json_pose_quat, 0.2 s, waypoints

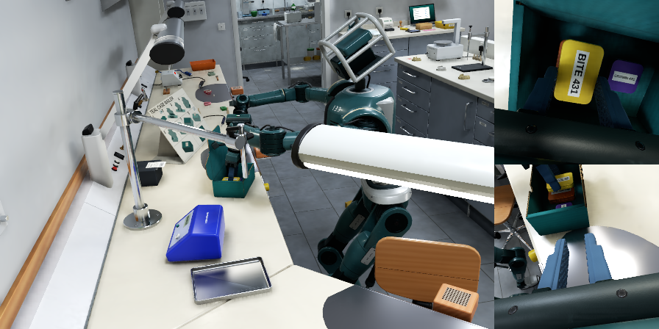R 539 -233 1015, 13 84 -53, 99 -15 1, 20. L 536 21 935, 20 -2 -98, -19 -98 -2, 44. Base. Camera 299 1735 1715, 9 -92 -39, -99 -6 -8
{"right": {"position": [0.539, -0.233, 1.015], "rotation": [0.315, -0.659, -0.573, -0.372], "gripper": 0.020}, "left": {"position": [0.536, 0.021, 0.935], "rotation": [0.002, 0.990, -0.098, 0.099], "gripper": 0.044}, "base": [0.000, 0.000, 0.000]}

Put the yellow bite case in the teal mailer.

{"right": {"position": [0.538, -0.232, 1.015], "rotation": [0.313, -0.663, -0.569, -0.373]}, "left": {"position": [0.535, 0.021, 0.915], "rotation": [0.003, 0.990, -0.098, 0.100], "gripper": 0.036}}
